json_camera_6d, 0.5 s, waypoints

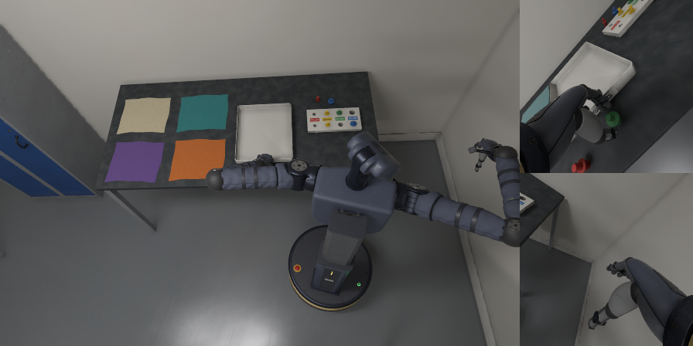R 926 -67 1518, 9 46 88, 27 -87 42, 96, tips 15 -12 123, 21 106 124, 4 106 125, -13 107 122, -28 104 102. L 46 -28 1922, 10 46 88, -26 87 -42, 40, tips 15 -19 125, 24 -75 125, 7 -74 125, -10 -40 66, -21 -39 59. Base. Camera 1734, -9 -46 -88
{"right": {"position": [0.926, -0.067, 1.518], "rotation": [-0.957, -0.203, 0.205, 0.274, -0.866, 0.419], "gripper": 0.096, "thumb": [0.015, -0.012, 0.123], "index": [0.021, 0.106, 0.124], "middle": [0.004, 0.106, 0.125], "ring": [-0.013, 0.107, 0.122], "little": [-0.028, 0.104, 0.102]}, "left": {"position": [0.046, -0.028, 1.922], "rotation": [0.960, 0.193, -0.204, -0.264, 0.869, -0.419], "gripper": 0.040, "thumb": [0.015, -0.019, 0.125], "index": [0.024, -0.075, 0.125], "middle": [0.007, -0.074, 0.125], "ring": [-0.010, -0.040, 0.066], "little": [-0.021, -0.039, 0.059]}, "base": [0.000, 0.000, 0.000]}

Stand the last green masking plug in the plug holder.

{"right": {"position": [0.926, -0.067, 1.518], "rotation": [-0.957, -0.203, 0.205, 0.274, -0.866, 0.419], "gripper": 0.096, "thumb": [0.015, -0.012, 0.123], "index": [0.021, 0.106, 0.124], "middle": [0.004, 0.106, 0.125], "ring": [-0.013, 0.107, 0.122], "little": [-0.028, 0.104, 0.102]}, "left": {"position": [0.046, -0.028, 1.923], "rotation": [0.962, 0.187, -0.200, -0.257, 0.871, -0.420], "gripper": 0.028, "thumb": [0.015, -0.026, 0.125], "index": [0.024, -0.069, 0.125], "middle": [0.007, -0.068, 0.125], "ring": [-0.010, -0.040, 0.065], "little": [-0.022, -0.039, 0.059]}, "base": [0.000, 0.000, 0.000]}
